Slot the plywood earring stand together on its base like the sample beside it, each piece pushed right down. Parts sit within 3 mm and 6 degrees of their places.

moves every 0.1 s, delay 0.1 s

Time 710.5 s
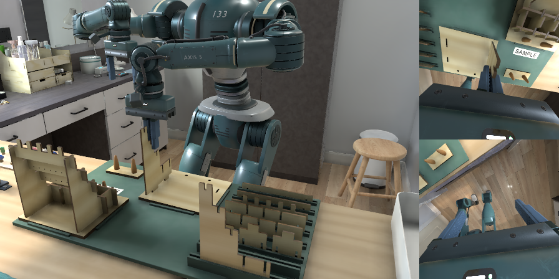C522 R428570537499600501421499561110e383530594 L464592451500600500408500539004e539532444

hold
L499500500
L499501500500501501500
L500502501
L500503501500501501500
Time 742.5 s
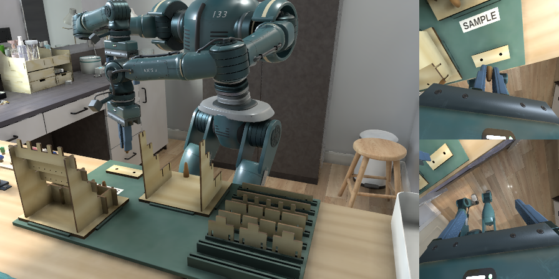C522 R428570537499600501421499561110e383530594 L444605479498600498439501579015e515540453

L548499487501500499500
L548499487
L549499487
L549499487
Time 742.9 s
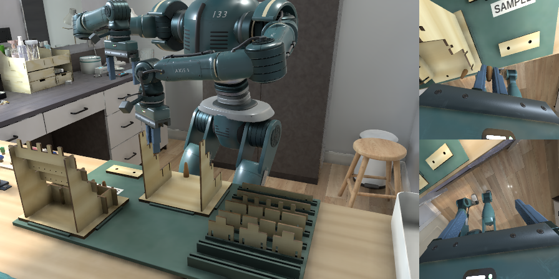C522 R428570537499600501421499561110e383530594 L466605473499600499439500579015e536538445

L548499486
L548499486e550492497
L547500487
L541505489501500499500
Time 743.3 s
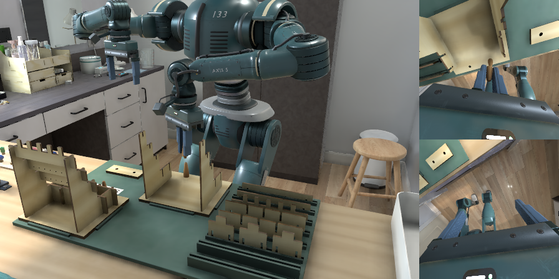C522 R428570537499600501421499561110e383530594 L487604467499600499439500579015e558535444

L535512491
L523521493
L513527495
L506524497
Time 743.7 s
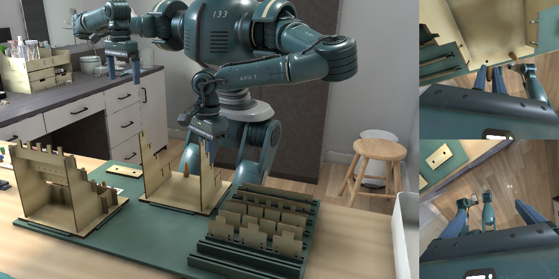C522 R428570537499600501421499561110e383530594 L498612464500600500439500579015e569538446

L501517499
L499509501
hold
hold
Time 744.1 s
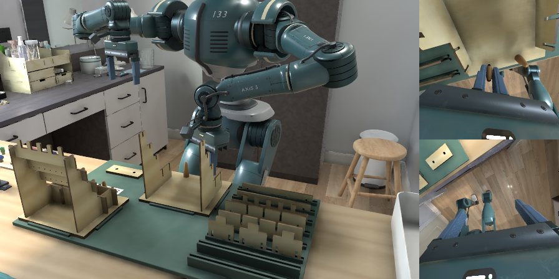C522 R428570537499600501421499561110e383530594 L498617464500600500439500579015e569541446

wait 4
L501498500498500501500
L501496501496500503500
hold
hold
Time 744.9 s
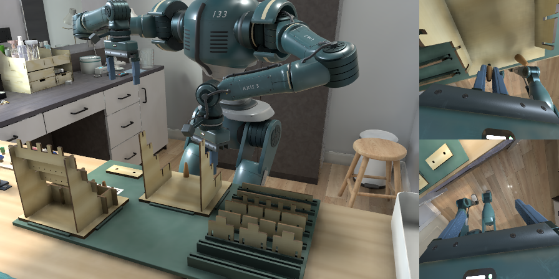C522 R428570537499600501421499561110e383530594 L499616464497600496439501579015e570540447

hold
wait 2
L500501500
L500503500
L500504500
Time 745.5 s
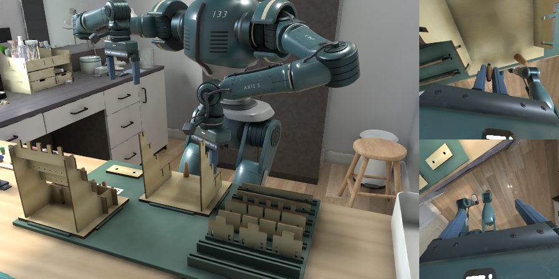C522 R428570537499600501421499561110e383530594 L499617464497600496439501579015e570540447

L500504500
L500504500
L500505500
L500505500
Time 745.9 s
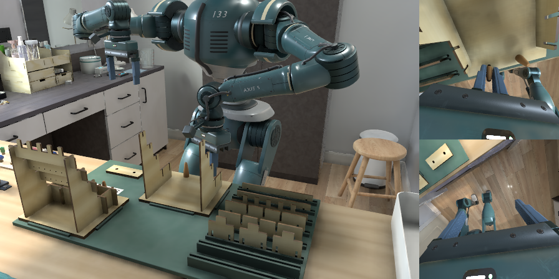C522 R428570537499600501421499561110e383530594 L499619464497600497439501579015e570541447

L500504500
L500503500
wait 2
L500505500
L501507500
L501510500
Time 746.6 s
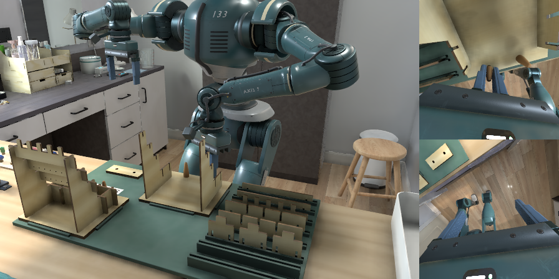C522 R428570537499600501421499561110e383530594 L499619464497600496439501579015e570542447

L501511500
L502511501
hold
hold
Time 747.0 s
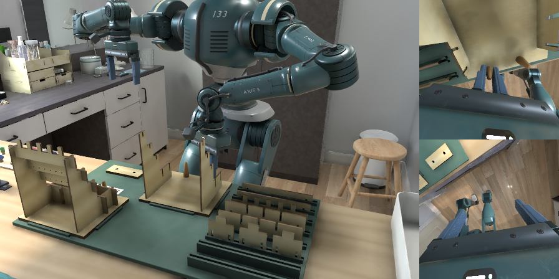C522 R428570537499600501421499561110e383530594 L498620464496600496439501579015e570542447

L503505502
L503501502501500498516
L503500502
hold
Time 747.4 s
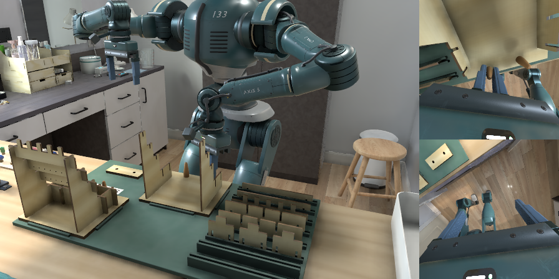C522 R428570537499600501421499561110e383530594 L499620464497600496439501579022e570542447

L500499500500500500500
hold
hold
hold
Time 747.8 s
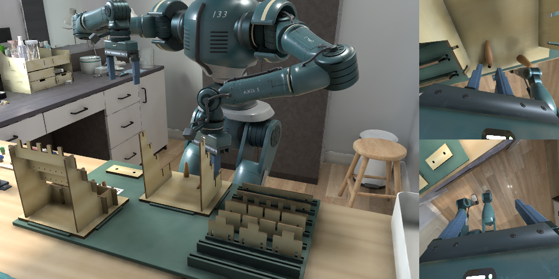C522 R428570537499600501421499561110e383530594 L499619464498600496439502579031e570542447

hold
L500493500e500494499
L500485500e502491499
L500479500e504489499
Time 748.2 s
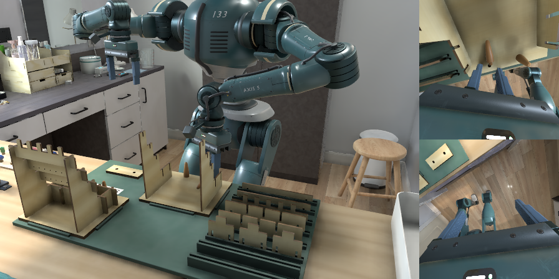C522 R428570537499600501421499561110e383530594 L499616464497600496439502579031e570540447

L500478500
L499485499502500499500
L498493499504500498500
L498497498
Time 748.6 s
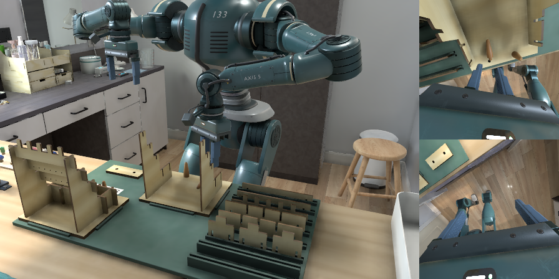C522 R428570537499600501421499561110e383530594 L499609464499600499439500579031e571537446

L499499499
hold
L500500500500500500470
hold
hold
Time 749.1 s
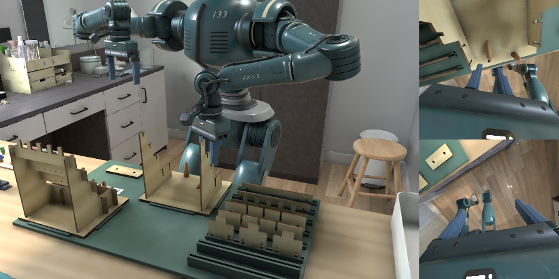C522 R428570537499600501421499561110e383530594 L498609463499600500439500579025e570537446

hold
hold
hold
hold
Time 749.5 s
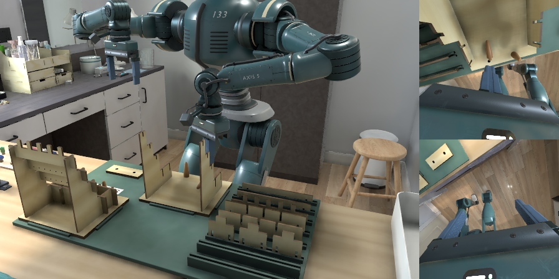C522 R428570537499600501421499561110e383530594 L498609463499600500439500579000e570537446

hold
L500502500
L500504500
L500505500
L500505500
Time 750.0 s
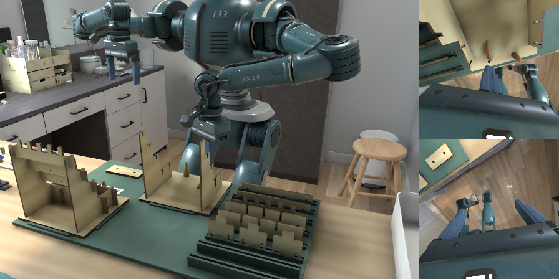C522 R428570537499600501421499561110e383530594 L498610463499600500439500579000e570537446

L500505500
L500505500
L500505500
L500505500
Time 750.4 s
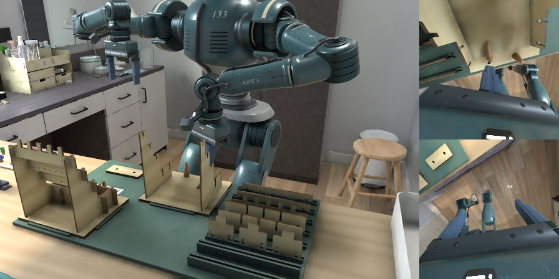C522 R428570537499600501421499561110e383530594 L498613463499600500439500579000e570538446

L500505500
L499505500
L499504500
hold
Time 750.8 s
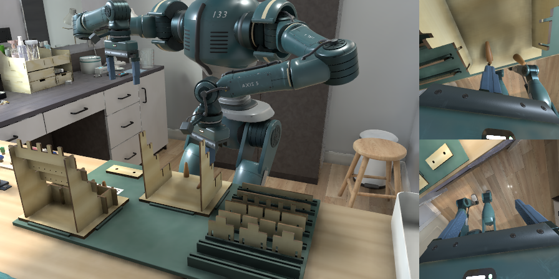C522 R428570537499600501421499561110e383530594 L498615463499600500439500579000e569539446

hold
hold
L499501499499495500510
L497502497499490501517
L496502495499486501500
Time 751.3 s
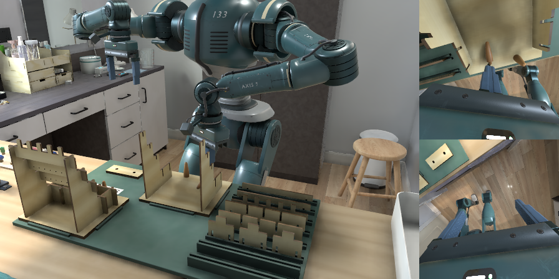C522 R428570537499600501421499561110e383530594 L498615463499600499435500576003e569540446

L496502495498484501519
L495502495498484502500
L495504495498485502505
L497508496499489502500
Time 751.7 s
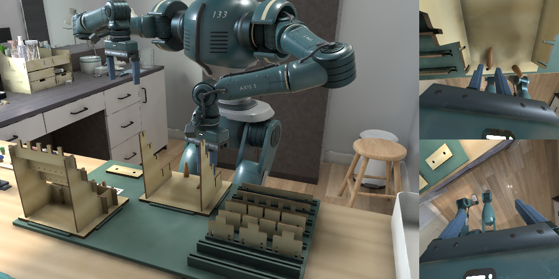C522 R428570537499600501421499561110e383530594 L496616461497600496419500559030e568541446

L498512497499493501500
L499513498499496500500
L500512500e497503500
L500507501e498501500
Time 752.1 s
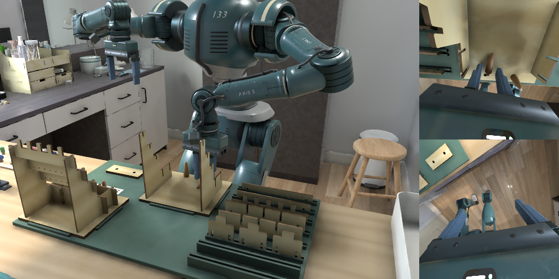C522 R428570537499600501421499561110e383530594 L495621460497600494414500550031e567544446

L500502500e499500500
Le501500500
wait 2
L500500500500500500470
hold
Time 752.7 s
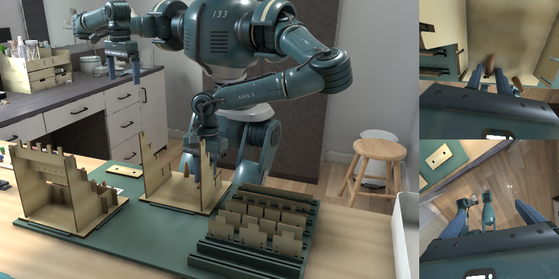C522 R428570537499600501421499561110e383530594 L495622460497600494414500550031e567544446

hold
hold
hold
hold
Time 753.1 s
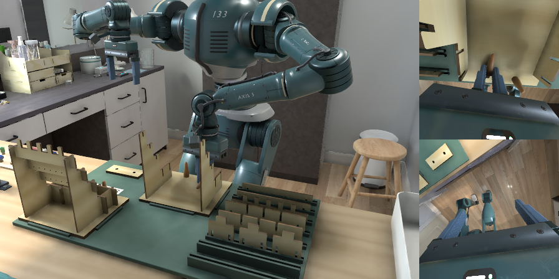C522 R428570537499600501421499561110e383530594 L495622460497600494414500550015e567544446

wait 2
R500498500 L500498500
R500491500e500492501 L500491500e500490500
R500483500e500482501 L500483500e500481500
R500478500e500476501 L500477500e500476500
R500475500e500476500 L500475500e501476500
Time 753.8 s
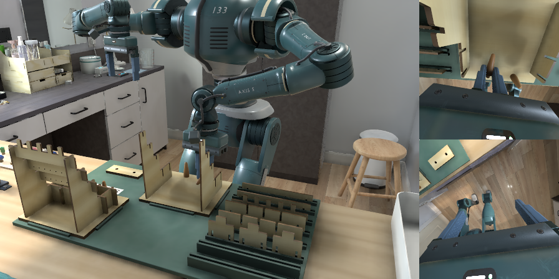C522 R428565537499600501421499561110e383523594 L495617460497600494414500550015e567537446

R500474500e500476500 L500474500e501476500
R500477500e500478500 L500477500e501477500
R500483500e500480501 L500483500e499480500
R500491500 L500492500e499489500
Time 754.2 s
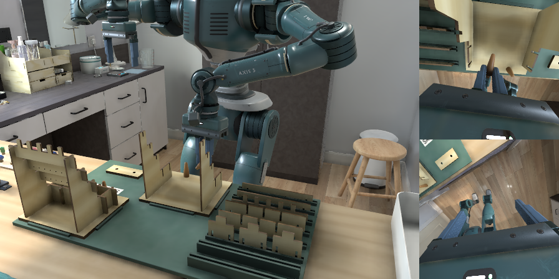C522 R428554537499600501421499561110e383513594 L495606460497600494414500550015e567527446

hold
hold
hold
hold
